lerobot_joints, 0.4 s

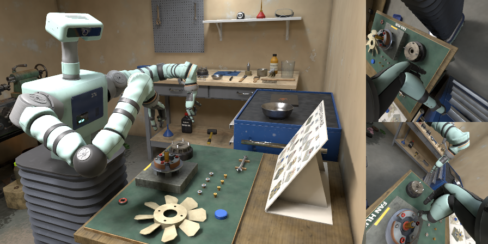R joints 69 30 -33 115 -138 110 148, 397 16 214, 1 0 -100, 15 99 0, 10, tips 13 23 104, 13 56 105, 5 36 62. L joints 49 87 -30 119 126 -108 -23, 420 366 162, 24 55 -80, 6 81 58, 60, tips 13 11 103, 13 -88 104, 5 -37 62. Torso joints 244. Base. Camera 885 -912 583, -37 87 -32, 93 37 -4
{"right_j1.pos": 69.5, "right_j2.pos": 29.9, "right_j3.pos": -32.9, "right_j4.pos": 114.9, "right_j5.pos": -137.9, "right_j6.pos": 110.2, "right_j7.pos": 147.5, "right_grip.pos": 13, "right_thumb_x.pos": 12.7, "right_thumb_y.pos": 23.4, "right_thumb_z.pos": 104.2, "right_index_x.pos": 12.9, "right_index_y.pos": 55.8, "right_index_z.pos": 104.9, "right_middle_x.pos": 5.3, "right_middle_y.pos": 36.4, "right_middle_z.pos": 62.0, "left_j1.pos": 48.7, "left_j2.pos": 87.1, "left_j3.pos": -30.4, "left_j4.pos": 118.5, "left_j5.pos": 125.6, "left_j6.pos": -107.6, "left_j7.pos": -22.8, "left_grip.pos": 74, "left_thumb_x.pos": 12.7, "left_thumb_y.pos": 10.5, "left_thumb_z.pos": 103.2, "left_index_x.pos": 13.2, "left_index_y.pos": -87.5, "left_index_z.pos": 104.4, "left_middle_x.pos": 5.0, "left_middle_y.pos": -36.6, "left_middle_z.pos": 62.4, "t1.pos": 244.0, "forward.pos": 0.0, "left.pos": 0.0, "turn_left.pos": 0.0}

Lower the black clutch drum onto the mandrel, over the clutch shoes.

{"right_j1.pos": 68.5, "right_j2.pos": 29.8, "right_j3.pos": -33.2, "right_j4.pos": 114.6, "right_j5.pos": -138.2, "right_j6.pos": 109.5, "right_j7.pos": 147.1, "right_grip.pos": 12, "right_thumb_x.pos": 12.8, "right_thumb_y.pos": 23.2, "right_thumb_z.pos": 104.2, "right_index_x.pos": 12.8, "right_index_y.pos": 55.4, "right_index_z.pos": 104.9, "right_middle_x.pos": 5.3, "right_middle_y.pos": 36.6, "right_middle_z.pos": 62.2, "left_j1.pos": 21.2, "left_j2.pos": 86.4, "left_j3.pos": -1.6, "left_j4.pos": 122.8, "left_j5.pos": 114.0, "left_j6.pos": -90.6, "left_j7.pos": 18.7, "left_grip.pos": 74, "left_thumb_x.pos": 13.1, "left_thumb_y.pos": 10.9, "left_thumb_z.pos": 103.8, "left_index_x.pos": 13.4, "left_index_y.pos": -88.6, "left_index_z.pos": 104.3, "left_middle_x.pos": 5.0, "left_middle_y.pos": -36.6, "left_middle_z.pos": 62.3, "t1.pos": 249.3, "forward.pos": 0.1, "left.pos": 0.0, "turn_left.pos": 0.0}
